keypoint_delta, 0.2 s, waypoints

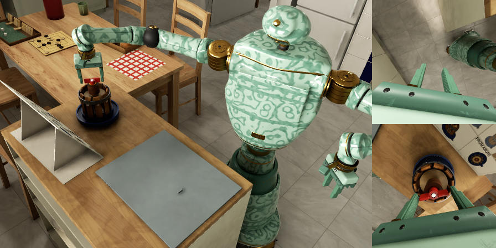R -384 827 1209, 0 100 0, -98 0 -22, 78. L 522 884 685, -1 100 0, -19 0 98, 40. Base. Camera 1033, 2 66 75, 100 -4 0

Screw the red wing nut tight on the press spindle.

R500500500462500492538500508 L501501500498499500498499500 B500500500
